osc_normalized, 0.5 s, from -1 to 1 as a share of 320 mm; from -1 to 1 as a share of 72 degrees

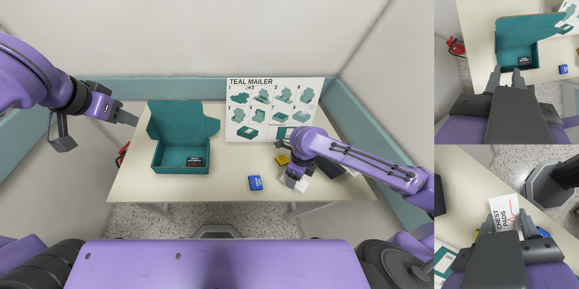R 329 -296 78, -18 -18 -97, -72 69 0, 54. L 407 246 322, 46 -15 -88, -31 -95 0, 28. Base. Head 0 55. Camera 122 0 608, 57 0 -82, 0 -100 0

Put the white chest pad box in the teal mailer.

[0.022, 0.151, 0.079, 0.000, -0.002, -0.518, -0.10, 0.000, 0.000, 0.000, 0.000, 0.000, 0.000, 0.41, 0.000, 0.000, 0.000, 0.000, 0.000]
